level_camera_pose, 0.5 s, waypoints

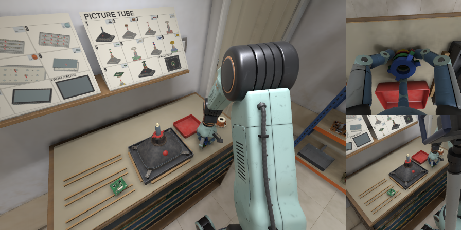R 171 633 479, 0 100 0, -100 0 1, 44, tips 0 -29 147, 26 15 147, -27 16 146. Base. Camera 662, 0 67 74, 100 0 0
R543658370500600500400500501044t500500500i500500500m500500500 B500500500

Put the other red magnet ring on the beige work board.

R543658370500600500400500501076t500482499i514508499m487507500
